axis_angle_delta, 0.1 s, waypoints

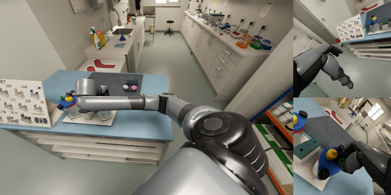R 617 -112 169, 2 -1 -100, 80 -60 2, 3, tips 17 38 122, 25 61 125, 6 53 124, -14 43 56. L 372 481 404, 0 0 -100, -100 0 0, 96, tips 17 13 122, 29 -106 123, 6 -107 125, -18 -107 121. Base. Head -38 45. Camera 115 -50 629, 56 -44 -71, -62 -79 0

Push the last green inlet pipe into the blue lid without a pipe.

right position: -0.1 0.1 0.0; rotation: -0.52 -0.81 0.27 0.3; gripper: 0.0; thumb: 0.4 2.9 -1.4; index: -0.2 -2.1 -0.8; middle: 0.0 -1.4 -0.8; ring: 0.0 -0.1 0.1
left position: -0.1 0.0 0.0
base: 0.0 0.0 0.0
head: 0.9 0.1
